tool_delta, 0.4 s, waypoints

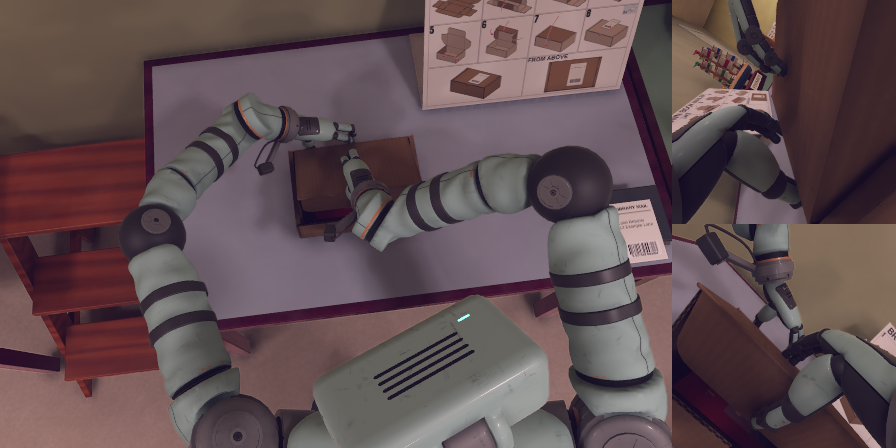R -3 969 392, -9 98 18, -18 -19 97, 70, tips 12 -1 105, 18 82 104, 4 83 105. L -42 1019 500, 24 96 16, -96 26 -9, 68, tips 13 1 105, 18 -80 105, 4 -79 105. Base. Camera 1084, -3 95 31, 100 3 0

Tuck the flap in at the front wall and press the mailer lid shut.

R501494505502500499487t500504501i499495501m500497501 L500500501500500500499t500500500i500499500m500500500 B500500500
